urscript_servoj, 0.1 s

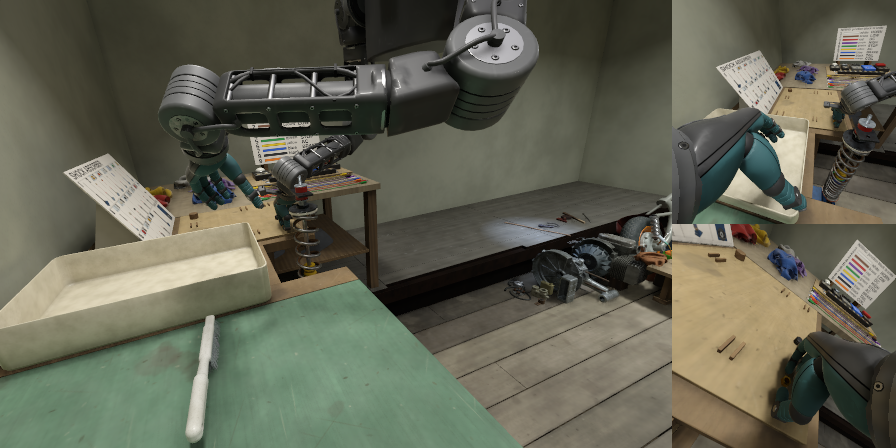R joints -8 7 -28 89 -30 -97 119, 336 -221 825, 0 0 -100, 0 -100 0, 13, tips 17 27 106, 17 67 107, 6 44 74, -10 40 65. L joints 28 32 -35 84 84 -75 -29, 480 128 1032, -43 -25 -87, -51 86 0, 91, tips 15 6 124, 21 -99 125, 4 -100 125, -13 -99 121. Torso joints 570. Base. Camera 517 737 1182, -33 -88 -35, -93 37 -7
servoj([-0.1376, 0.1281, -0.4922, 1.5529, -0.5181, -1.6942, 2.0846]) # right
rq_move(221) # right
set_thumb([0.017, 0.027, 0.106]) # right
set_index([0.017, 0.067, 0.107]) # right
set_middle([0.006, 0.044, 0.074]) # right
set_ring([-0.010, 0.040, 0.065]) # right
servoj([0.4840, 0.5645, -0.6103, 1.4733, 1.4703, -1.3155, -0.5050]) # left
rq_move(14) # left
set_thumb([0.015, 0.006, 0.124]) # left
set_index([0.021, -0.099, 0.125]) # left
set_middle([0.004, -0.100, 0.125]) # left
set_ring([-0.013, -0.099, 0.121]) # left
set_torso([0.570])
set_base([0.000, 0.000, 0.0000])

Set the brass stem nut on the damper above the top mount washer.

servoj([-0.1363, 0.1258, -0.4919, 1.5429, -0.5188, -1.6856, 2.0886]) # right
rq_move(220) # right
set_index([0.018, 0.066, 0.109]) # right
set_middle([0.007, 0.043, 0.075]) # right
set_index([0.021, -0.100, 0.125]) # left
set_ring([-0.013, -0.099, 0.122]) # left
